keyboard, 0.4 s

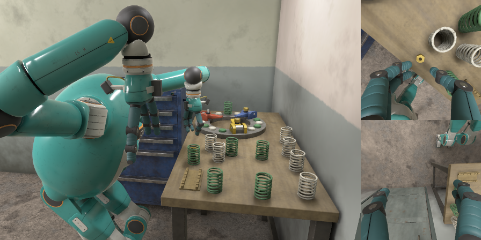R -85 218 525, 0 100 0, 17 0 98, 126, tips 0 -75 146, 12 74 147, -12 74 147. L 49 392 1052, 0 100 0, 51 0 -86, 36, tips 0 27 145, 12 -26 146, -12 -26 147. Base. Camera 1287, -1 31 95, 100 2 0

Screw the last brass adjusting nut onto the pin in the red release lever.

L> f41
